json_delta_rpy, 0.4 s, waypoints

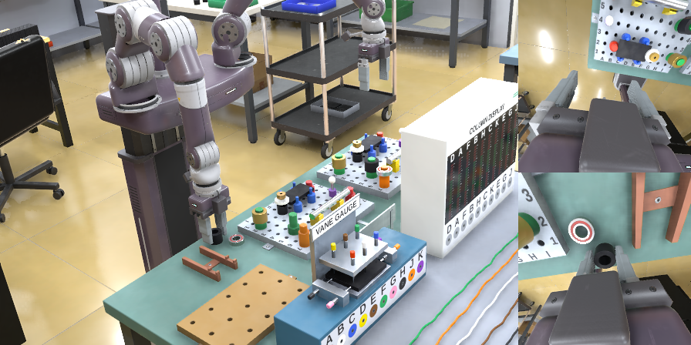R 366 -246 22, -1 0 -100, -1 -100 0, 39. L 403 423 216, 0 0 -100, 0 -100 0, 94. Base. Camera 1440 -1141 892, -63 63 -46, 74 67 -10

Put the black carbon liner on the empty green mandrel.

{"right": {"position": {"x": 0.1, "y": 0.1, "z": 4.1}, "grip": 0.35}, "left": {"position": {"x": 0.2, "y": 0.0, "z": -0.1}}, "base": {"forward": 0.2, "left": -0.2, "turn_left": 0.0}}
